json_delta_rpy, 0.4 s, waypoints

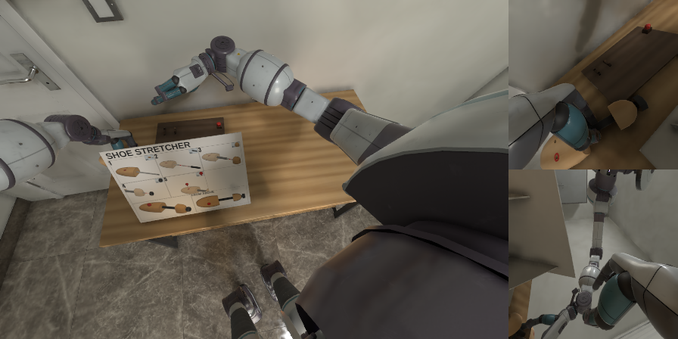R 702 -29 293, 26 86 -44, -66 50 57, 29, tips 21 24 153, 22 92 155, 9 55 93. L 759 196 35, -29 10 -95, -76 57 30, 9, tips 22 -43 153, 27 -73 155, 6 -73 154. Base. Camera 128 -32 749, 39 -23 -89, -51 -86 0

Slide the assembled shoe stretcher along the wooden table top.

{"right": {"position": {"x": 0.0, "y": -0.3, "z": 0.3}, "thumb": {"thumb_x": 0.1, "thumb_y": -0.3, "thumb_z": 0.0}, "index": {"index_x": 0.3, "index_y": 0.0, "index_z": 0.0}, "middle": {"middle_x": 0.0, "middle_y": 0.0, "middle_z": 0.1}}, "left": {"position": {"x": -4.1, "y": -6.8, "z": 16.2}, "rotation": {"roll": 0.2, "pitch": -0.1, "yaw": -0.1}, "grip": 0.00, "thumb": {"thumb_x": 3.8, "thumb_y": -37.3, "thumb_z": -17.0}, "index": {"index_x": 2.2, "index_y": 27.8, "index_z": -11.8}, "middle": {"middle_x": 0.7, "middle_y": 11.6, "middle_z": -5.4}}}
